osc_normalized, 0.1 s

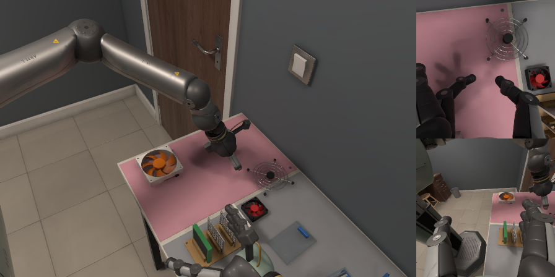R 435 -152 277, -18 92 -33, 98 17 -7, 126, tips 0 -75 145, 23 74 147, 0 74 147, -23 74 147. L 709 116 72, 41 -10 -91, -22 -98 1, 35, tips 0 27 145, 23 -102 130, 0 -26 147, -23 -103 129. Camera 285 -385 846, 37 58 -72, 85 -52 2

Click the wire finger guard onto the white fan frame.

[0.000, 0.000, 0.000, 0.000, 0.000, 0.000, -1.00, 0.000, 0.000, 0.000, 0.000, 0.000, 0.000, 0.000, 0.000, 0.000, 0.000, 0.000, 0.000, 0.117, -0.082, -0.002, 0.000, -0.008, -0.033, 0.43, 0.000, 0.000, 0.000, 0.000, 0.000, 0.000, 0.000, 0.000, 0.000, 0.000, 0.000, 0.000]
